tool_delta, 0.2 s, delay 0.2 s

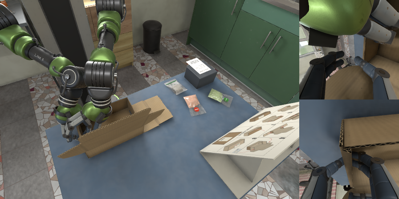R -241 603 312, 23 91 -34, 87 -4 50, 3, tips 0 -11 143, 12 9 144, -12 9 143. L -227 521 268, -63 60 -49, 62 77 15, 24, tips 0 21 145, 12 -20 147, -12 -20 147. Base. Camera 640, 2 77 64, 100 -3 0

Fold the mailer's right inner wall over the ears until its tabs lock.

R503499506500501501497t500509498i500495498m500486493 L505519509500500500501t500500500i500500500m500500500
